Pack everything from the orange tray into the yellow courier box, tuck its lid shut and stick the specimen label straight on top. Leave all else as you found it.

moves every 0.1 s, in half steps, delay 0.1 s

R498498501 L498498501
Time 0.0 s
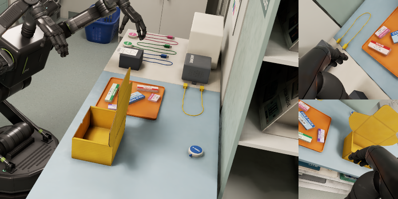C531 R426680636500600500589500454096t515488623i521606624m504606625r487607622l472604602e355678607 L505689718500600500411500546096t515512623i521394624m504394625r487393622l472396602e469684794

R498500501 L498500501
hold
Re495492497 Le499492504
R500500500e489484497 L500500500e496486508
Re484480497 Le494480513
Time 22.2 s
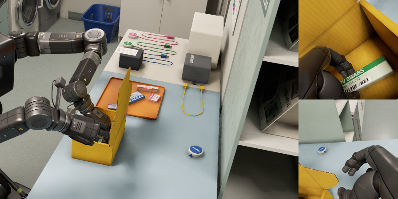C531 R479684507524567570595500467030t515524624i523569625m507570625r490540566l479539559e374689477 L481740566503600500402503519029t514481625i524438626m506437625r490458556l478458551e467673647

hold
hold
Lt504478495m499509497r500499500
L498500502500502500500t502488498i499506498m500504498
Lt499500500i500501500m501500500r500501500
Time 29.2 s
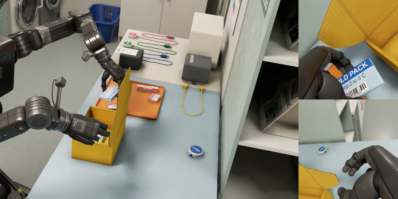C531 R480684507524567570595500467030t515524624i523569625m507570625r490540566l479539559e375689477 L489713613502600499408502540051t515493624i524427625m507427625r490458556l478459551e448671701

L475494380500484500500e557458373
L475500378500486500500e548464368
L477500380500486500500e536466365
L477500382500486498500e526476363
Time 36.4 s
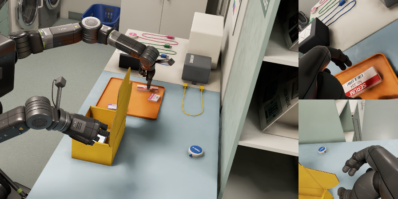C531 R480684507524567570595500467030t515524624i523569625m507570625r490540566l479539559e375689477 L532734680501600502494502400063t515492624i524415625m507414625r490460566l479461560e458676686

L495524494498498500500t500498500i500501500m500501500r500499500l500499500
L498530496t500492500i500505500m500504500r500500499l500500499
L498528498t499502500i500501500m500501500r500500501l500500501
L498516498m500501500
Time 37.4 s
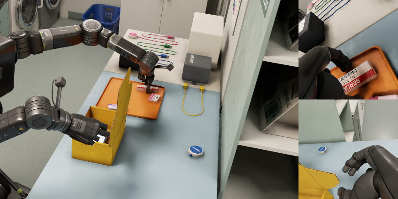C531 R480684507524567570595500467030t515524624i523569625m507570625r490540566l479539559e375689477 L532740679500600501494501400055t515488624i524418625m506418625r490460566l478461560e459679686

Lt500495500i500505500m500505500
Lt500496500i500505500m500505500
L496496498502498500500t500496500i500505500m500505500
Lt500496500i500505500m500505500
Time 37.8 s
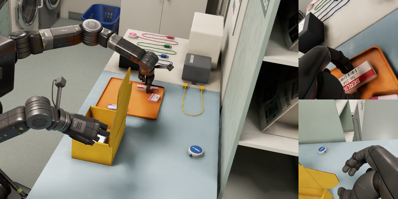C531 R480684507524567570595500467030t515524624i523569625m507570625r490540566l479539559e375689477 L532740679500600501493501400044t515483624i524424625m506424625r490460566l478461560e458679686

Lt500496500i500505500m500505500
Lt500496500i500505500m500505500
Lt500496500i500505500m500505500
Lt500496500i500505500m500505500
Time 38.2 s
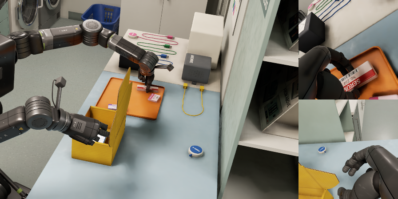C531 R480684507524567570595500467030t515524624i523569625m507570625r490540566l479539559e375689477 L532740679500600502494502400033t515478624i524430626m506430625r490460566l478461560e459679686

Lt500496499i500502499m500501499
Lt501489497i499505498m500504498r500500498l501500498
Lt501482495i499508498m499507497r500500497
L498484498t502481495i499509498m499508497l501500497
L496460496500502500500i499510498m499509497r500500497
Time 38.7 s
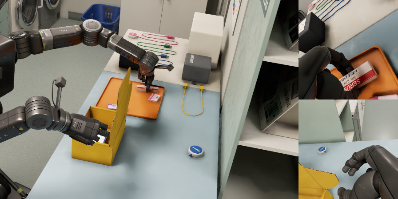C531 R480684507524567570595500467030t515524624i523569625m507570625r490540566l479539559e375689477 L532740679500600502494502400030t515476624i524432625m506432625r490460564l479461558e459679686

L482442478500512500500m500509497r500500497l501500497
L460442450500526500500r500500497
L444452426500538500500t501482496r500500497l500500498e479476532
L436460412500544500500r500500497l500500498e481478528
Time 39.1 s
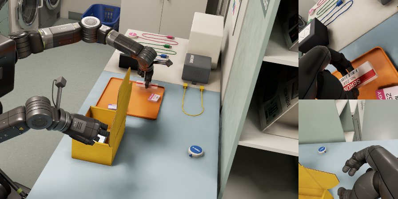C531 R480684507524567570595500467030t515524624i523569625m507570625r490540566l479539559e375689477 L529732675500600502486502401029t515476624i524432625m506432625r490460561l480461555e457675689

L434464408500546500500e484480518
L434466408498548500500r500499498l500499498e487482513
L434466408498548502500
L432464409500548502500
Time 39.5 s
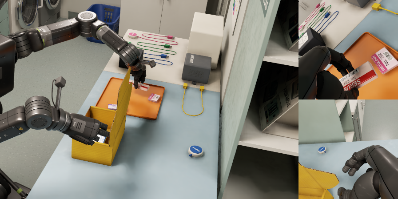C531 R479684507524567570595500467030t515524624i523569625m507570625r490540566l479539559e375689477 L517725658502600502457502410029t515476624i524433625m506432625r491460558l479460553e453671694

L434464408500546502500r499499499l500499499
L434466408500548500500
L434466406498548500500e506476479
L434466406498548500500r500498499l500499499
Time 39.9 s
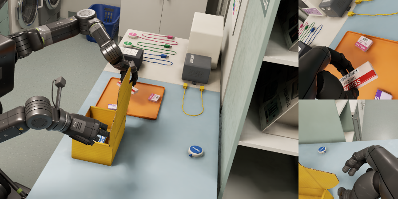C531 R479684507524567570595500467030t515524624i523569625m507570625r490540566l479539559e375689477 L504719640502600502430503428029t515476624i524433625m506432625r490459557l478459552e453669693

L438468406500546502500
L443474401500546502500
L453480396500544500500e520476446
L461486394498542500500e520474440
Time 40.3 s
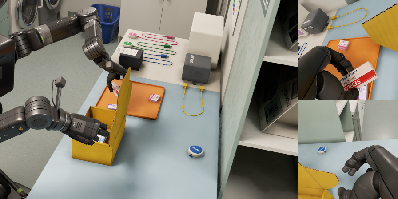C531 R479684507524567570595500467030t515524624i523569625m507570625r490540566l479539559e375689477 L492713621502600501411502454029t515476624i524433625m506432625r490457556l478458551e455664687

L466490391500540500500
L472494388498540500500
L476498386498540500500
L480500387498538500500e516490422
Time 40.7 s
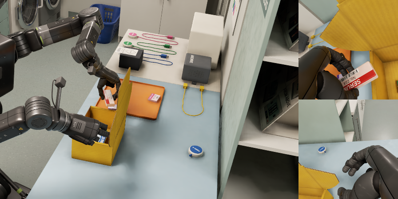C531 R479684507524567570595500467030t515524624i523569625m507570625r490540566l479539559e375689477 L486711599502600501402502480029t515476624i524433625m506432625r490457556l478458551e459660674

L480500387500538500500e513492416
L480500389500536500500e510494421
L481500401498532500500e507498429
L486500421498526500500
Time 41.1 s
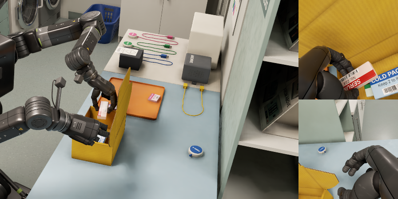C531 R479684507524567570595500467030t515524624i523569625m507570625r490540566l479539559e375689477 L482712577502600501400502506029t515476624i524433625m506432625r490457556l478458551e462658658

L491498451498518498500
hold
L498496498
hold
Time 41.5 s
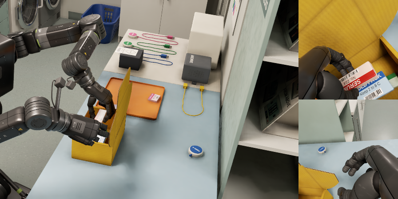C531 R479684507524567570595500467030t515524624i523569625m507570625r490540566l479539559e374689477 L480712565502600500402502519029t515476624i524433625m506432625r490457556l478458551e463658650

hold
hold
hold
L500500504
L501500506
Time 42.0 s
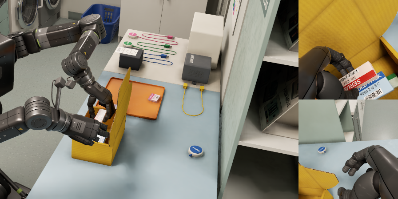C531 R479684507524567570594500467030t515524624i523569625m507570625r490540566l479539559e374689477 L480712565502600499402502519029t515476624i524433625m506432625r490457556l478458551e463658650

Lt503482495
hold
hold
L498520502
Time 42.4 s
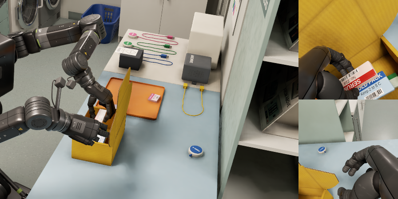C531 R479684507524567570595500467030t515524624i523569625m507570625r490540566l479539559e374689477 L481712566502600499402502519029t516476624i524432626m506432625r490457556l478458551e463658650

L496544500
L494570501
L494580501
L494574503e509534491
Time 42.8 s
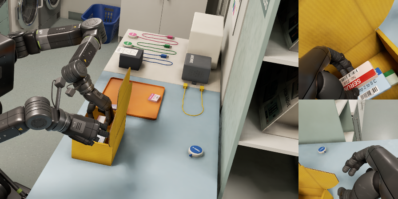C531 R479684507524567570595500467030t515524624i523569625m507570625r490540566l479539559e374689477 L480722566502600499402502519029t516476624i524432626m506432625r490457556l478458551e464662650

L496556502e505522491
L498536502
L498524502
L498514502
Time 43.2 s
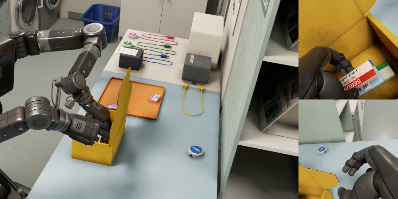C531 R479684507524567570595500467030t515524624i523569625m507570625r490540566l479539559e374689477 L480733566502600500402502519029t516476624i524432626m506432625r490457556l478458551e465667648

Lt501482496m500508498
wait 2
L498500502500502502500t500491498i499505499m500504499
L498500502500504502500t500500499i500501500m499500500
L498500502500502500500t500501500i500499500m500499500
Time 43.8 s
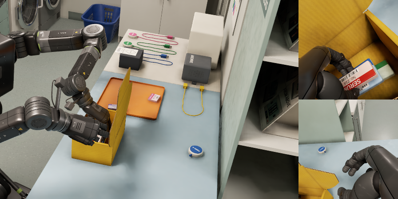C531 R479684507524567570595500467030t515524624i523569625m507570625r490540566l479539559e374689477 L480734566502600499402502519029t516476624i524432626m507432625r490457556l478458551e466669648

L498494502500498500500t500501500i500498500m500498500
L498470502t500501500i500497500m500497500
L498438502t500502500i500497500m500497500
L497408508t500508500i500491500m500491500r500501504l500502503
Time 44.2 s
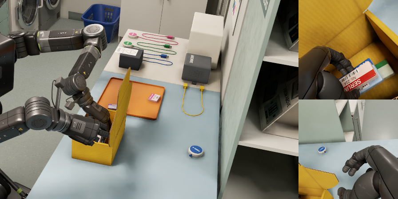C531 R479684507524567570595500467030t515524624i523569625m507570625r490540566l479539559e374689477 L480732566501600500402501519034t516479624i524430626m507430625r490457556l478458551e466668648

L498396520500496498500t500513500i500486500m500487500e484446522
L506416554500488500500t500516500i500483500m500483500r500502507l501502506
L514450589500480500500t500517500i500483500m500483500l500500504
L520476615500474500500t500511500r500499503l500500502
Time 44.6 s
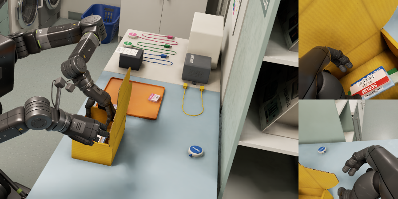C531 R479684507524567570595500467030t515524624i523569625m507570625r490540566l479539559e375689477 L480715570502600499401502516060t515491624i524416626m507417626r490458560l478460554e463659653

L523490620500472500500r500500502l500500502
L523494620502472500500r500500502e482510592
L523496618502472502500e475508589
L526496616502470500500r500501501l501500501e473512583
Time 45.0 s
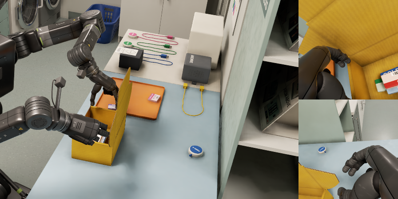C531 R479684507524567570595500467030t515524624i523569625m507570625r490540566l479539559e375689477 L484712593502600499400502498082t515502624i524405626m507405626r490459564l478460558e460661672

L534500615500468500500r500501501e470518580
L546506610500464500500l500500501
L557512603500460500500l500501501
L570520593502456500500
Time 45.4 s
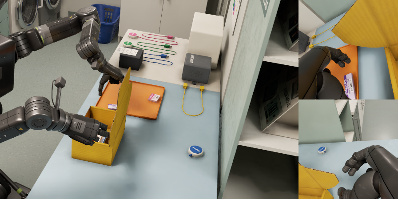C531 R479684507524567570595500467030t515524624i523569625m507570625r490540566l479539559e375689477 L491712615502600500403502477082t515502624i524405626m507405626r490460566l479460559e454664688

L579524584502452500500
L585526577502450500500e504512500
L586528573502450500500e509508489
L586528573502452498500e514508480
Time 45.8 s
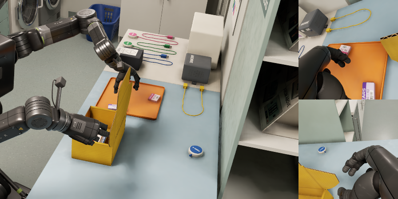C531 R480684507524567570594500467030t515524624i523569625m507570625r490540566l479539559e375689477 L506717632501600501415501447082t515502624i524405626m507405626r490460566l479461560e453668692

L588530573500452498500e519514474
L588528571500450498500e522510465
L586530573500450498500
L584532568502452498500
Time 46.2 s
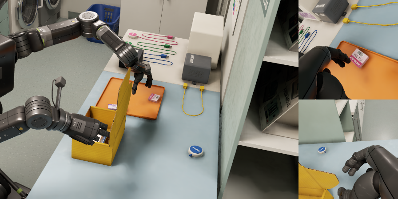C531 R480684507524567570594500467030t515524624i523569625m507570625r490540566l479539559e375689477 L523723647500600501437501422082t515502624i524405626m507405626r490460566l479461560e456670688

L577536562502456498500
L553540541502470498500
L526538521500486498500
L509524505500496498500
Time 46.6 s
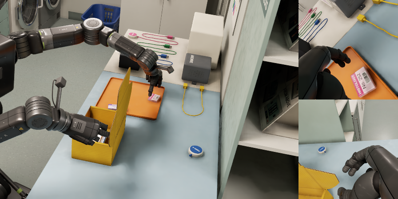C531 R480684507524567570594500467030t515524624i523569625m507570625r490540566l479539559e375689477 L538731660500600502462502408082t515502624i524405626m507405626r490460566l479461560e461675678

hold
hold
hold
L498498498
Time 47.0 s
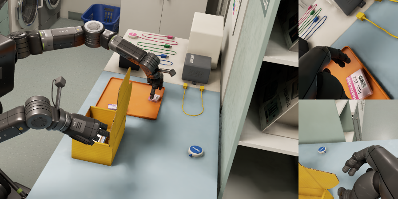C531 R479684507524567570594500467030t515524624i523569625m507570625r490540566l479539559e374689477 L539734661500600502464502407082t515502624i524405626m507405626r490460566l479461560e462676677

hold
hold
L496496496
hold
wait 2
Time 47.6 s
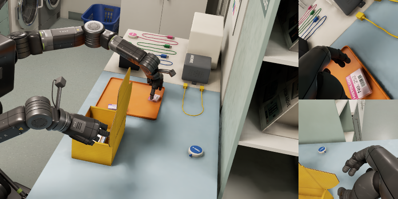C531 R480684507524567570595500467030t515524624i523569625m507570625r490540566l479539559e375689477 L539734660500600502463502407082t515502624i524405626m507405626r490460566l479461560e462677677

L498510498t500497500i500501500m500502500
L498524498t500494500i500503500m500505500
L498532498
L498526498t499495500i500503500m500505500
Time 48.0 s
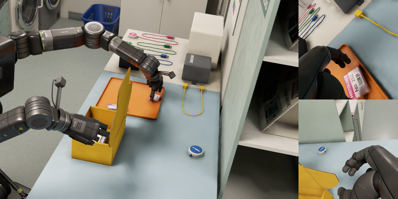C531 R479684507524567570595500467030t515524624i523569625m507570625r490540566l479539559e375689477 L539738660500600502463502407076t516498624i524407626m507408626r490460566l479461560e462678677

L498514498t499495500i500503500m500505500
Lt500495500m500505500
L496500500t500495500i500503500m500505500
Lt500495500i500503500m500505500
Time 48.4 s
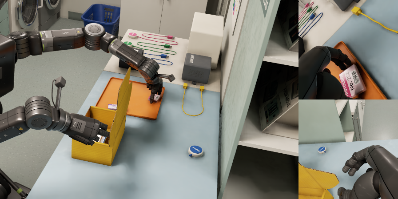C531 R479684507524567570595500467030t515524624i523569625m507570625r490540566l479539559e375689477 L539740659501600501463502407067t515494624i524410626m507414626r490460566l479461560e463679676

Lt500495500m500505500
Lt500494500i500503499m500505499
Li500503499m500505499
Lt500494500i500504500m500505500
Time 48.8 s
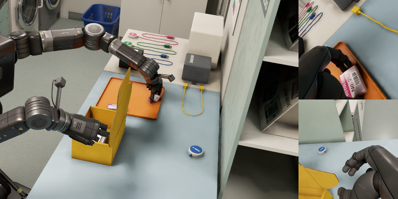C531 R479684507524567570594500467030t515524624i523569625m507570625r490540566l479539559e375689477 L539740659500600501463501407061t515493624i524414625m507420625r490460566l479461560e463679677

Li500506500m500501500
Lt500499500m500499500
Li500505500
Li500505500
